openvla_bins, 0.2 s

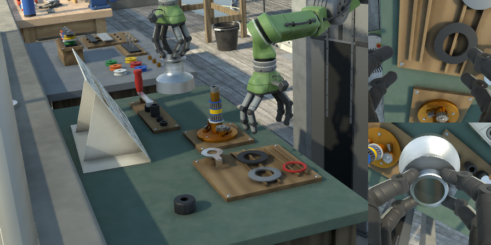R -35 -214 1858, 8 94 34, -81 -14 56, 23, tips 20 -19 145, 18 20 146, -18 21 146, -18 -22 146. L 223 2 1634, 8 94 34, -89 22 -40, 87, tips 19 52 146, 18 -52 147, -18 -52 147, -18 51 147. Base. Camera 686, -7 -94 -34

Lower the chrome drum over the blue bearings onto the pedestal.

137 118 105 128 126 127 18 128 128 128 128 128 127 128 128 128 128 128 128 128 128 128 128 128 128 177 128 128 128 128 128 128 128 128 128 128 128 128 128 128 128
